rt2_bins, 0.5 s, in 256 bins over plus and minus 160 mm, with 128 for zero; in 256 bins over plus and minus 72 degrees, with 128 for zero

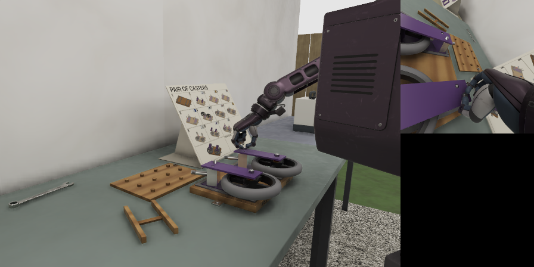R 502 -48 75, 0 -1 -100, 32 95 -1, 3, tips 15 27 90, 16 49 92, 5 37 56, -8 33 50, -18 33 45. Base. Camera -223 436 307, 89 -41 -21, -41 -91 1

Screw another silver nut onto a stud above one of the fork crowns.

0 126 128 127 127 129 96 255 128 128 128 128 128 128 128 129 126 127 129 127 128 129 127 128 128 128
